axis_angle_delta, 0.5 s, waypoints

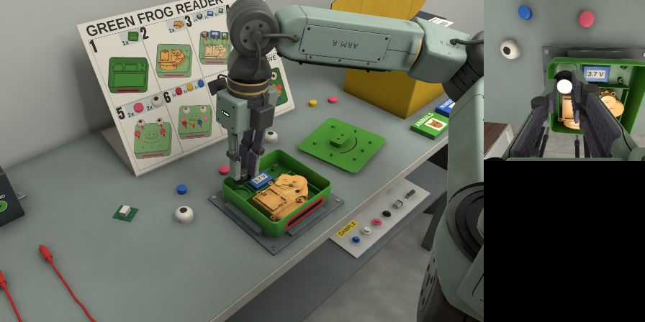R 626 36 83, -1 9 -100, 13 -99 -9, 18. Camera 162 342 555, 64 -42 -64, -56 -83 -1

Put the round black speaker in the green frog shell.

position: 0.2 0.1 -2.6; gripper: 0.9
